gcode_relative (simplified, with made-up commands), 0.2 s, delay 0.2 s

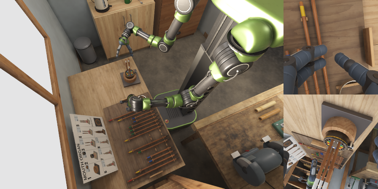R 465 -379 936, 18 66 -73, -91 -18 -38, 126, tips 0 -75 146, 12 74 147, -12 74 147. L 548 79 877, 27 -8 -96, -13 -99 4, 12, tips 0 15 146, 12 -14 147, -12 -14 147. Base. Camera 559 502 1911, -12 -43 -90, -96 28 0

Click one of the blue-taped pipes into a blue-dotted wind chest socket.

T1 G91 G1 X0.1 Y0.3 Z0.1
T2 G91 G1 X-5.7 Y27.7 Z-16.2 A0.6 B4.4 C3.8 S11.8
